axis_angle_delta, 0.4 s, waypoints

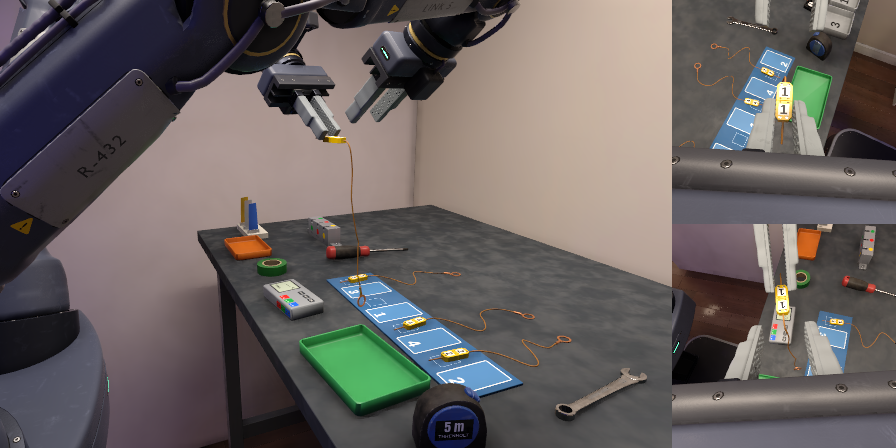R 542 77 1159, -28 71 -64, 93 37 0, 38. L 509 156 1131, 28 -69 -67, -93 -38 0, 15. Camera 267 -542 1182, 33 91 -26, 94 -35 0

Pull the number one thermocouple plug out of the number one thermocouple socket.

right position: 0.0 0.0 0.0
left position: 0.0 0.0 0.0; gripper: 0.0
